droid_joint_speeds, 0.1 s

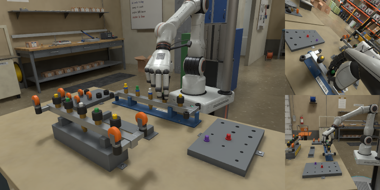R joints -16 -11 125 12 37 -43, 503 195 104, -1 0 -100, 82 57 0, 22, tips 21 47 175, 33 90 178, 9 90 177, -14 58 81, -30 59 74. Torso joints 403. Base. Camera 1085 815 402, -56 -76 -33, -79 61 -5

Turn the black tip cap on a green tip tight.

[-0.19, -0.07, 0.07, -0.74, -0.17, 1.25, 0.95, 0.000, 0.000, 0.000, 0.000, 0.000, 0.000, 0.000, 0.000, 0.000, -0.007, 0.015, -0.006, 0.000, 0.000, 0.000, 0.000, 0.000, 0.000, 0.00]
